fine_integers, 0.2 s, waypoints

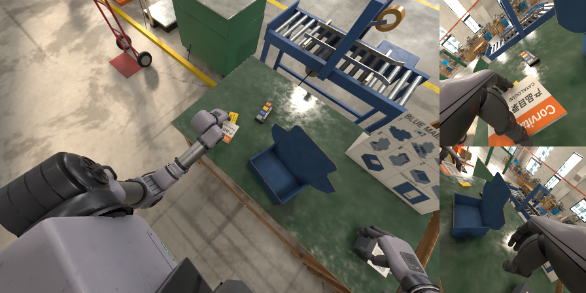R 469 -330 1094, 7 5 -100, 82 57 8, 28, tips 15 25 125, 22 69 125, 5 68 125, -13 69 121, -33 69 109. L 476 329 940, 2 1 -100, -97 -23 -2, 96, tips 16 12 123, 26 -104 125, 5 -102 125, -16 -102 122, -38 -94 107. Base. Camera 198 41 1696, 25 27 -93, 73 -68 0
46937,-32994,109384,14315,27510,1147,2816,1514,2534,12474,2244,6885,12510,500,6815,12547,-1270,6854,12120,-3277,6949,10928,47588,32869,93996,-24552,19327,-143,9600,1596,1214,12305,2574,-10374,12501,500,-10249,12525,-1577,-10245,12160,-3805,-9440,10690,0,0,0

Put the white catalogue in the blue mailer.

46978,-33009,109383,14315,27515,1166,2828,1520,2535,12478,2235,6930,12502,500,6808,12549,-1274,6783,12116,-3269,6955,10926,48532,31162,94781,-24053,19954,-148,8539,1835,-3379,12591,2470,-8236,12912,500,-8583,12516,-1584,-9632,12267,-3828,-9526,10698,12,-6,0
